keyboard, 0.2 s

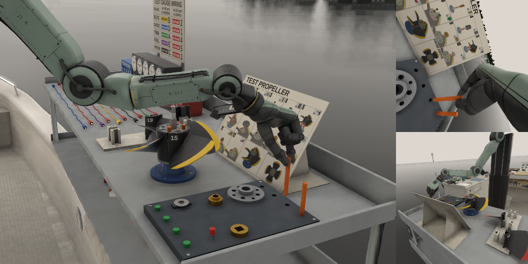R 240 428 1035, 38 87 -33, 74 -7 67, 0, tips 19 42 148, 22 67 150, 8 53 80, -13 49 71. Base. Camera 1466, 0 33 94, 100 -1 0

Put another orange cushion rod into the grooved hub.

> a24 r22 w12 q3 middle 0 0 -3 ring 0 1 -2
